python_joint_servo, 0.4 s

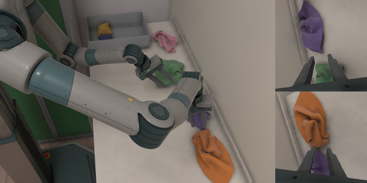R joints 67 37 -92 82 58 -68 -5, 697 -289 99, 22 -10 -97, -82 52 -24, 35. L joints 18 -1 -35 94 -8 -74 -63, 663 -10 99, 63 -11 -77, -76 13 -64, 43. Torso joints 938. Base. Camera 257 -855 1029, 20 65 -73, 95 -30 -1
right.servo_j([1.163, 0.654, -1.610, 1.433, 1.021, -1.186, -0.087])
right.gripper.move(0.035)
left.servo_j([0.322, -0.020, -0.608, 1.646, -0.137, -1.292, -1.108])
left.gripper.move(0.043)
torso.move(0.938)
base.move(0.000, 0.000, 0.000)

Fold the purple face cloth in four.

right.servo_j([1.167, 0.593, -1.628, 1.366, 1.013, -1.163, -0.205])
left.servo_j([0.323, -0.021, -0.608, 1.645, -0.138, -1.292, -1.108])
